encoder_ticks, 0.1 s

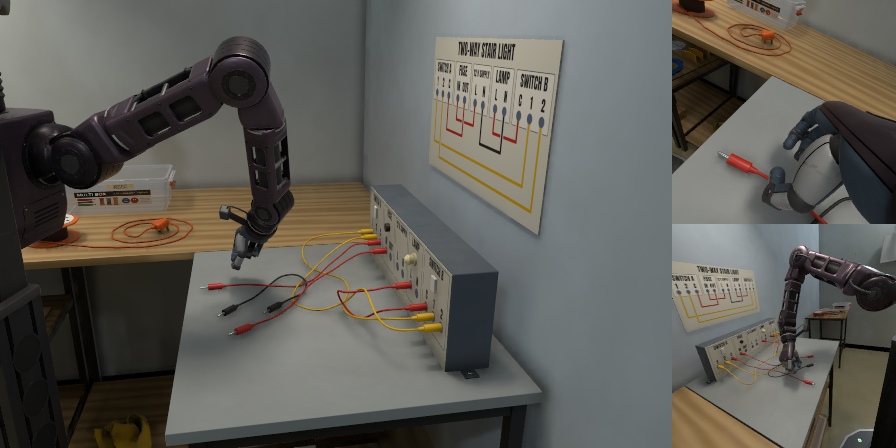R joints 2 122 -67 123 30 28 64, 239 -347 850, -14 35 -93, 93 36 0, 12, tips 14 22 90, 14 57 91, 6 36 62, -8 34 55, -18 33 50. Torso joints 601. Base. Camera -782 -731 1309, 93 15 -32, 16 -99 0
2076,3436,1285,3446,2389,2369,2779,12,14,22,90,14,57,91,6,36,62,-8,34,55,-18,33,50,601,0,0,2048

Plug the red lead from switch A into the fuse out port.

2094,3411,1267,3463,2396,2334,2753,13,15,22,90,15,57,91,6,36,62,-8,34,55,-18,33,50,601,0,0,2048
